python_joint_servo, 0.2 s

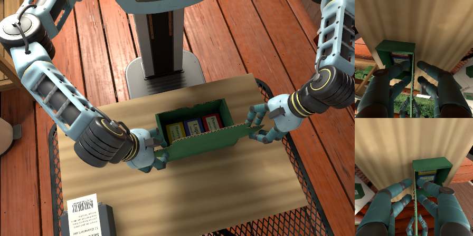R joints 98 32 -93 62 -61 86 34, 577 -133 910, -8 42 -90, -99 4 11, 8, tips 19 -11 131, 19 13 131, -19 14 131, -19 -12 131. L joints 104 31 -105 64 -52 80 34, 574 127 909, -8 -42 -90, 99 6 -11, 12, tips 18 14 131, 19 -15 131, -19 -13 131, -19 16 131. Torso joints 564. Base. Camera 773 -133 1560, -39 10 -92, 24 97 0
right.servo_j([1.712, 0.550, -1.624, 1.082, -1.058, 1.494, 0.594])
right.gripper.move(0.008)
right.move_thumb(0.019, -0.011, 0.131)
right.move_index(0.019, 0.013, 0.131)
right.move_middle(-0.019, 0.014, 0.131)
right.move_ring(-0.019, -0.012, 0.131)
left.servo_j([1.824, 0.541, -1.826, 1.116, -0.909, 1.403, 0.592])
left.gripper.move(0.012)
left.move_thumb(0.018, 0.014, 0.131)
left.move_index(0.019, -0.015, 0.131)
left.move_middle(-0.019, -0.013, 0.131)
left.move_ring(-0.019, 0.016, 0.131)
torso.move(0.564)
base.move(0.000, 0.000, 0.000)

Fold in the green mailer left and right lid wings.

right.servo_j([1.733, 0.618, -1.641, 1.217, -1.086, 1.414, 0.786])
right.gripper.move(0.000)
right.move_thumb(0.019, -0.005, 0.131)
right.move_index(0.019, 0.009, 0.131)
right.move_middle(-0.019, 0.010, 0.131)
right.move_ring(-0.019, -0.006, 0.131)
left.servo_j([1.864, 0.599, -1.855, 1.248, -0.941, 1.317, 0.783])
left.gripper.move(0.003)
left.move_thumb(0.018, 0.008, 0.131)
left.move_index(0.019, -0.010, 0.131)
left.move_middle(-0.019, -0.007, 0.131)
left.move_ring(-0.019, 0.011, 0.131)
